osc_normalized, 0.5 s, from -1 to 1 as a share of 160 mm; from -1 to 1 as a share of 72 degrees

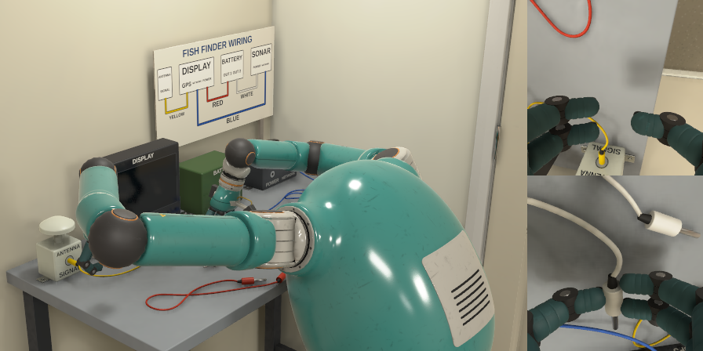R 451 -8 33, 18 21 -96, -16 97 18, 10, tips 0 -16 129, 12 12 130, -12 12 131. L 448 330 99, 19 -18 -96, 2 98 -18, 25, tips 0 21 130, 12 -21 131, -12 -20 130. Base. Camera -749 1293 869, 59 -73 -35, -78 -63 1

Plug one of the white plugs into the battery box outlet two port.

[0.043, -0.171, 0.045, -0.011, -0.006, -0.025, 1.00, 0.000, 0.055, -0.043, 0.000, -0.042, -0.022, 0.000, -0.045, -0.027, 0.000, 0.000, 0.000, 0.000, 0.000, 0.000, 0.61, 0.000, 0.000, 0.000, 0.000, 0.000, 0.000, 0.000, 0.000, 0.000, 0.000, 0.000, 0.000]
